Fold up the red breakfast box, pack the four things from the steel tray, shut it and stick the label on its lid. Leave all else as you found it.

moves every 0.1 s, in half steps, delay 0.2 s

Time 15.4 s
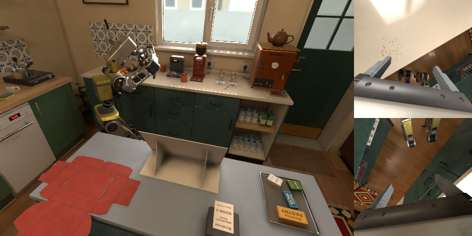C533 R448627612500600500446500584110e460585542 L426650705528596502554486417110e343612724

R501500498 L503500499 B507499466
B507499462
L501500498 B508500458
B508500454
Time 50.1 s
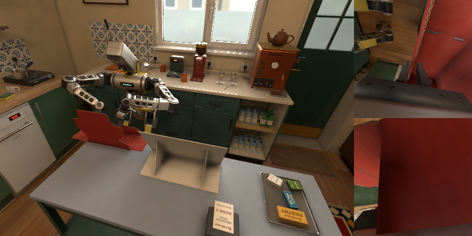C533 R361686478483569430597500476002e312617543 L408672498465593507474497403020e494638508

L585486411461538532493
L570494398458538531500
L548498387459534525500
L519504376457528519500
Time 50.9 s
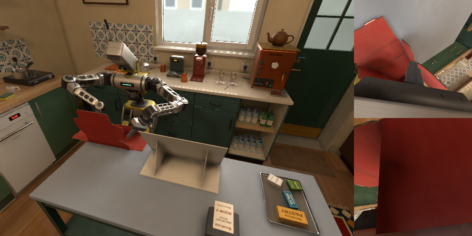C533 R362686478483569430597500476002e312617543 L430667453432571484447437443000e511643520

L451598504
L478568526500502500500
L510524531502504500500
L523504535500510500500
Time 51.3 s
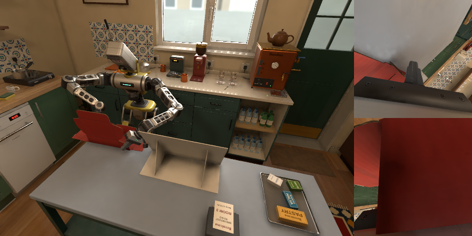C533 R362687478483570430597500476002e312617543 L421683446427566482447429454000e502651515

L521500542498516500500
L512498550491524498500
L502500557486530495500
L489502556481536498500
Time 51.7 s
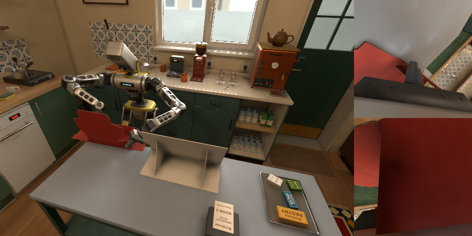C533 R362686478483569430597500476002e312617544 L426684454426566487443428460000e507652520

L476502551478538501500
L455500542469528501500
L437498530463514501500
L434500514463506499500
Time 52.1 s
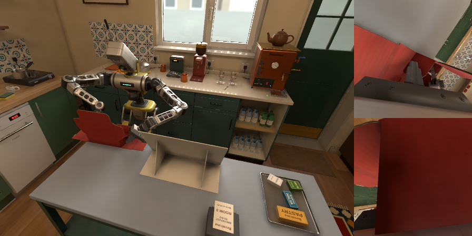C533 R362686478484569430597500477002e311617544 L422684466425566495435425488000e511653523

L437502497466504496500
L443506479474504494500
L461508475484502496500
L513508501508498500500
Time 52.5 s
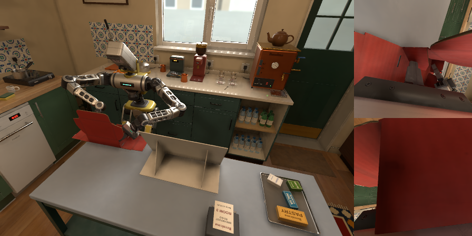C533 R362686478483569430597500476002e312617543 L408684468425564482434426512000e508655521

L569506530532494504500
L607502523540496504500
L619500508538498503500
L619496516525500502500e558468550
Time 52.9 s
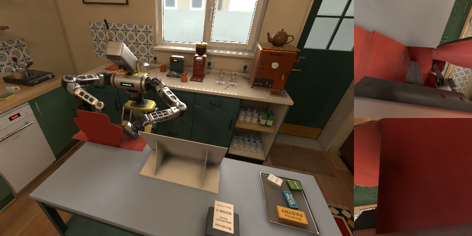C533 R362686478483569430597500476002e312617543 L415686470425565487434425502000e509655522

L613494542513500501500
L589494575
L560498601
L532502614
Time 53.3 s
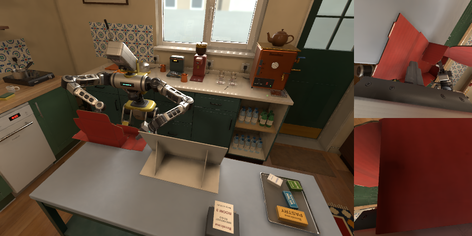C533 R362686478483569430597500476002e312617543 L440685476424565497435425490000e522648534

L503506611
L450510580
L413510540
L443506494
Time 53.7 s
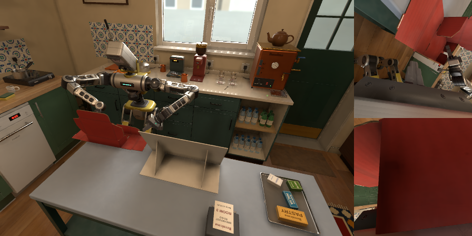C533 R362686478483569430597500476002e312617543 L444685500425566497435425490000e534634552

L496502458
L512500439
L500500434
L476502436e467536450
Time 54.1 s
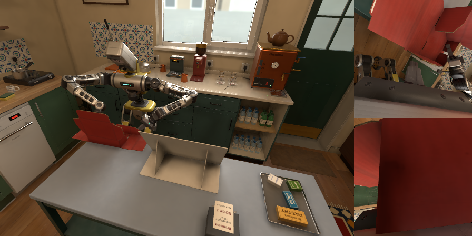C533 R362686478483569430597500476002e312617543 L436686497425566497435425490000e531640546

L456500441
L444500456
L438500476
L437502497
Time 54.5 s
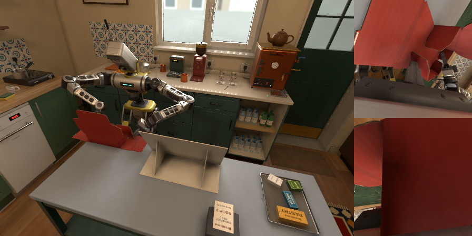C533 R361687479482569430597500475002e312617543 L429686484425566498435425490000e524648536

L441502512
L449500527
L458500537
L471502542
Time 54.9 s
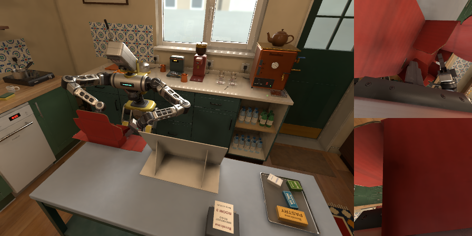C533 R361687479482569430597500475002e312617543 L416686485425566497435425490000e516653529

L487502530
L518502483
L549500440
L581498437
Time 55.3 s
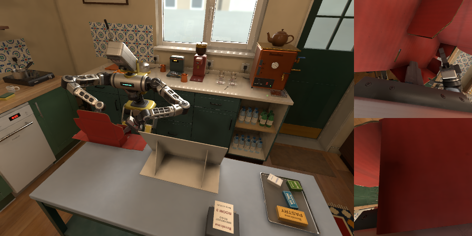C533 R362686479484569430597500477002e311617544 L411686491425566497435425490000e516654528

L593498458
L563498480
L521500493
hold
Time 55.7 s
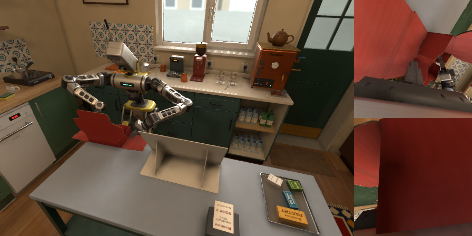C533 R362686479483569430597500476002e312617543 L428686480424565497435425490000e520651532

hold
L500500500
hold
hold
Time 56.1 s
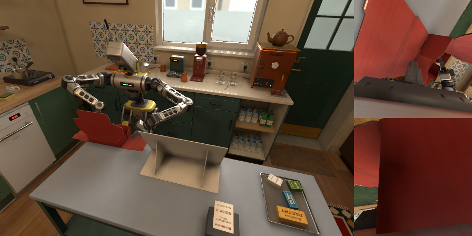C533 R362687479483570430597500476002e312617543 L429686480425566497435425490000e521651533

L478496446504498499500e463510460
L456490406502494501500
L436492442486498501500
L430496499469504499500
L431500513462504497500
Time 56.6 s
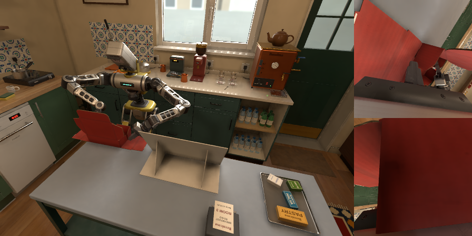C533 R362687479483570430597500476002e312617543 L425684470424565497436424488000e514653526

L436504499464504497500
L446506482472504495500
L456508474480502495500
L474506478
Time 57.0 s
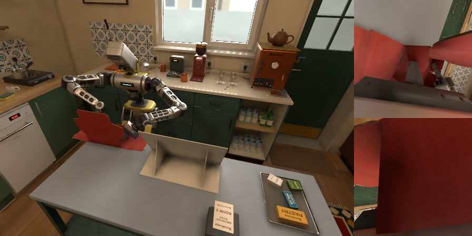C533 R362687479483570430597500476002e312617543 L410684469425564483434425509000e509655522

L496504491500500500500
L537502518517498504500
L578504538536494505500
L605504525544496503500
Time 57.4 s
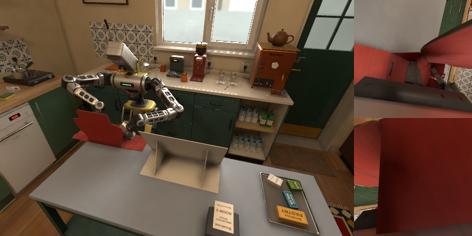C533 R362687479483570430597500476002e312617543 L404685466426564478433428516000e504656519

L615498509540498503500
L622494519525500502500
L626494541507500496500
L628494551490500486500
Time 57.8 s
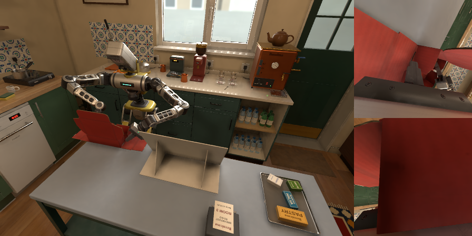C533 R362687479483570430597500476002e312617543 L425685471425566494435425493000e515653527

L619494549482502476500
L574498531485502481500
L523500511
hold
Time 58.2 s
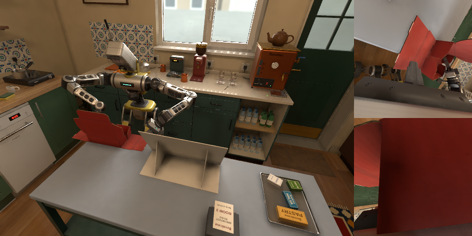C533 R362686479483569430597500476002e312617543 L452684481432572491428431496000e530640545

hold
hold
hold
L499502496
L501502496
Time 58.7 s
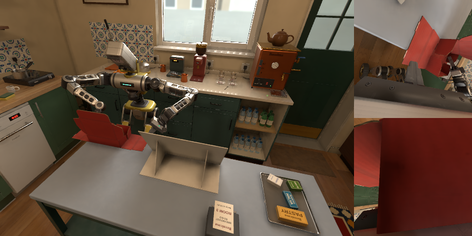C533 R362687479483570430597500476002e312617543 L455684482434574489426433498000e532637548

hold
hold
hold
L533518498
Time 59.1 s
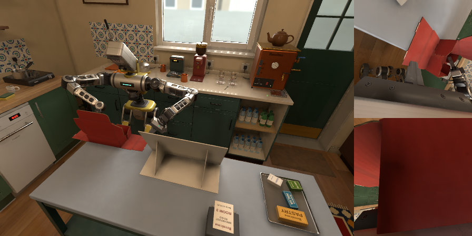C533 R362687479483570430597500476002e312617543 L455684482434574489426433498000e532638547

L562538499
L547562499
L506578500
L465564509
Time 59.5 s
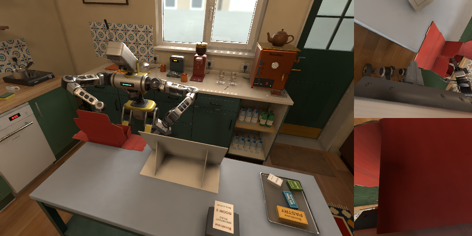C533 R362686479483570430597500476002e312617543 L464689482434574489426433498000e533636550

L444530514
L453482510
L474446502
L479432497495506495500
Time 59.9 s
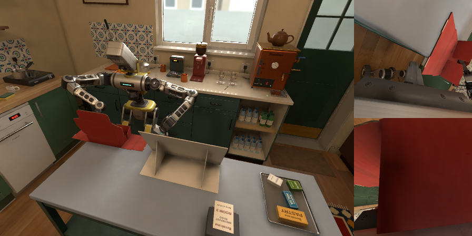C533 R362687479483570430597500476002e312617543 L456699484434574490426433498000e531640548

L472432497489512490500
L467430492484516483500
L466430488482518478500e479506458
L458432481483516473500
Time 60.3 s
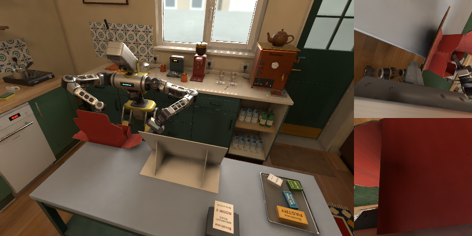C533 R361687479483570430597499475002e312617543 L451685483437577489422437506000e531639546

L447434476486512468500
L434442475487508464500
L424450478488502462500
L421464482491500463500
